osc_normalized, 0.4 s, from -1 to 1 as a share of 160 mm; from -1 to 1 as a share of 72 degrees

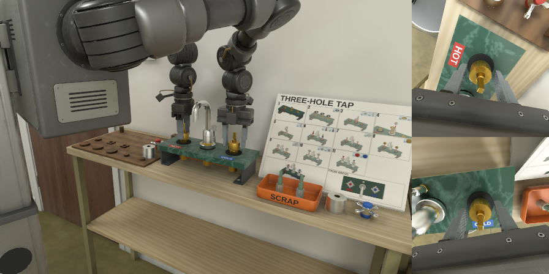R 533 -103 106, 0 0 -100, 44 -90 0, 51. L 464 88 106, 0 0 -100, 85 53 0, 51. Base. Camera -148 -742 434, 62 72 -31, 76 -65 1

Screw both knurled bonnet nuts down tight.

[0.001, 0.002, 0.003, -0.002, 0.004, 0.447, 0.79, -0.003, 0.005, 0.003, -0.001, -0.001, 0.448, 0.80, 0.000, 0.000, 0.000]
